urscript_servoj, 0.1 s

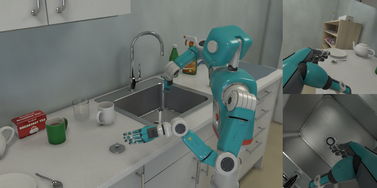R joints -1 110 -10 126 65 -81 -82, 265 -386 288, 43 -84 -34, -34 20 -92, 63, tips 10 -8 81, 14 69 82, 3 70 83, -8 70 80, -19 69 68. L joints 19 26 3 122 11 -58 83, 429 207 331, 79 -48 -39, -58 -78 -21, 63, tips 10 8 81, 14 -69 82, 3 -70 83, -8 -70 80, -19 -69 68. Torso joints 401. Camera 408 1091 857, -1 -92 -39, -100 1 0
servoj([-0.0095, 1.9168, -0.1756, 2.1962, 1.1408, -1.4118, -1.4348]) # right
rq_move(0) # right
set_thumb([0.010, -0.008, 0.081]) # right
set_index([0.014, 0.069, 0.082]) # right
set_middle([0.003, 0.070, 0.083]) # right
set_ring([-0.008, 0.070, 0.080]) # right
set_little([-0.019, 0.069, 0.068]) # right
servoj([0.3293, 0.4541, 0.0519, 2.1369, 0.1856, -1.0145, 1.4558]) # left
rq_move(0) # left
set_thumb([0.010, 0.008, 0.081]) # left
set_index([0.014, -0.069, 0.082]) # left
set_middle([0.003, -0.070, 0.083]) # left
set_ring([-0.008, -0.070, 0.080]) # left
set_little([-0.019, -0.069, 0.068]) # left
set_torso([0.401])

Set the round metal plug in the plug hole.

servoj([0.2016, 1.6767, -0.2961, 2.0768, 1.1028, -1.3754, -1.0678]) # right
servoj([0.3321, 0.4541, 0.0512, 2.1363, 0.1851, -1.0170, 1.4559]) # left
